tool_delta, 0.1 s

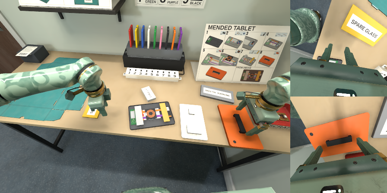R 425 481 254, 1 100 1, 11 -1 99, 110. L -177 463 299, 1 100 1, -14 -1 99, 40. Base. Head -4 52. Camera 534, 0 78 62, 100 0 0

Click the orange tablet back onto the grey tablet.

R502499522500500499500 L500500500 E500500
